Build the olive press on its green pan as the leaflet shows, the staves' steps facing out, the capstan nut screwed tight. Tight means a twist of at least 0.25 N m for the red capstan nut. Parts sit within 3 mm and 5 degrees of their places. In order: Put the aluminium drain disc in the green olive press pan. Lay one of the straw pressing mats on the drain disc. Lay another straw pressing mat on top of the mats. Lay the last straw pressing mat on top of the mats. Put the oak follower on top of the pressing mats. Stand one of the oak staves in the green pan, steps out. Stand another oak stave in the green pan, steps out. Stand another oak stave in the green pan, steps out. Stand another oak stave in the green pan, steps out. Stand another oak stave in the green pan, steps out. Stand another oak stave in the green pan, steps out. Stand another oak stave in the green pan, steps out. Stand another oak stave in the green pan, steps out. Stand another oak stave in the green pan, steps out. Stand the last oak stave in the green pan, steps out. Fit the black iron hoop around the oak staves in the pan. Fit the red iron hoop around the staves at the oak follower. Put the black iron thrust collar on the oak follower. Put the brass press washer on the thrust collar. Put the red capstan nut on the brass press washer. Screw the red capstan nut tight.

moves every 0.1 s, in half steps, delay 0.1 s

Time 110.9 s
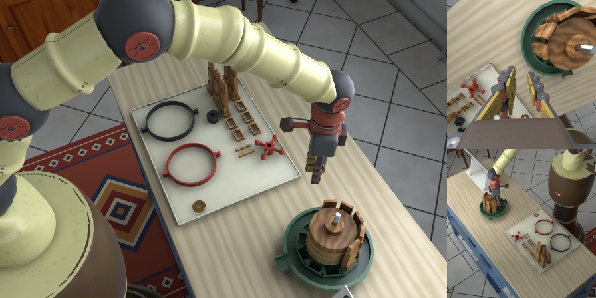C554 R537737411500600499482499402022e457603388

R437500600500532500500
R437502600501532502500
R437502600503534501500
R437502600502534499500
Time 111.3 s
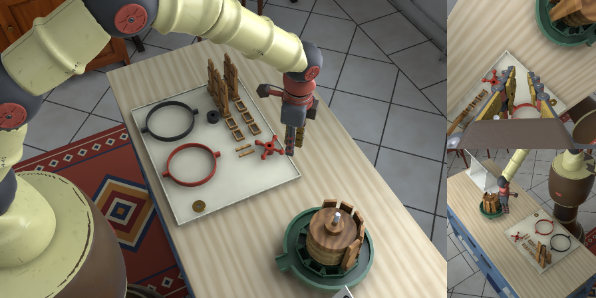C554 R525737431500600499459499409022e451601399

R437502600502532499500
R437502600501532502500
R437502597501532502500
R438502599502534499500
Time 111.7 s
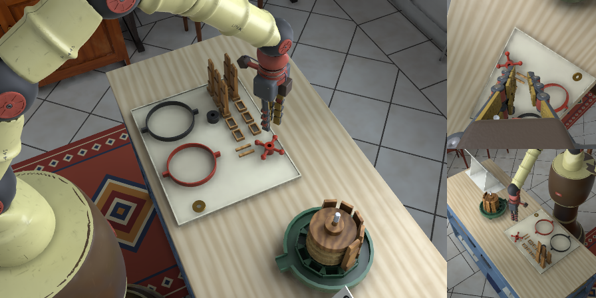C554 R512738452500600499439499421022e445602409

R438502599502534499500
R437502600502532499500
R437502600501532502500
R437504600501532502500
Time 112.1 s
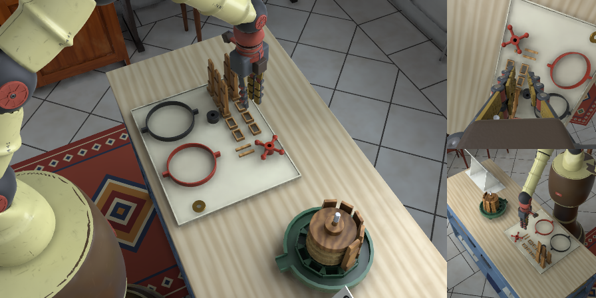C554 R498739475500600499420499440022e439604420

R438504599502534499500
R439506596502532499500
R445510587502526499500
R454518572503518501500
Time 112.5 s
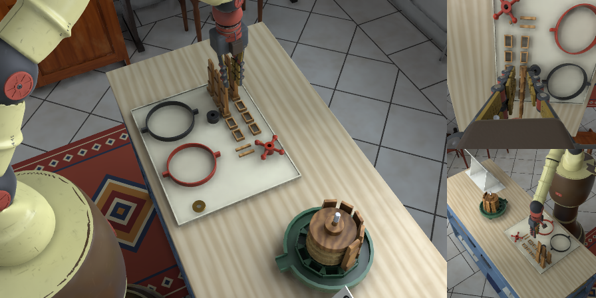C554 R487741494501600499409500458022e433608430

R469522544
R486522522
R494514506500500500500
hold
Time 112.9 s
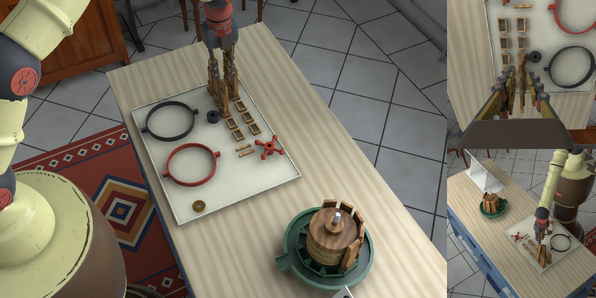C554 R484745499500600499408500460022e432612435

hold
hold
R497510499
R500522500
